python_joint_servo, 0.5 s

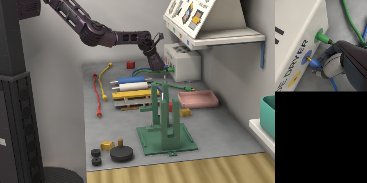R joints -10 49 11 77 41 -54 138, 404 -546 864, 81 10 -58, -44 -56 -70, 6, tips 16 25 104, 16 50 105, 6 38 52, -9 36 47, -18 35 43. Torso joints 783. Base. Camera -1305 -1494 1447, 79 51 -34, 53 -85 -5
arm.servo_j([-0.166, 0.856, 0.197, 1.335, 0.724, -0.947, 2.401])
arm.gripper.move(0.006)
arm.move_thumb(0.016, 0.025, 0.104)
arm.move_index(0.016, 0.050, 0.105)
arm.move_middle(0.006, 0.038, 0.052)
arm.move_ring(-0.009, 0.036, 0.047)
arm.move_little(-0.018, 0.035, 0.043)
torso.move(0.783)
base.move(0.000, 0.000, 0.000)

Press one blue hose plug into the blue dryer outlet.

arm.servo_j([-0.140, 0.873, 0.195, 1.285, 0.762, -0.934, 2.350])
arm.gripper.move(0.000)
arm.move_thumb(0.014, 0.041, 0.099)
arm.move_index(0.016, 0.034, 0.099)
arm.move_middle(0.006, 0.038, 0.053)
arm.move_ring(-0.009, 0.035, 0.047)
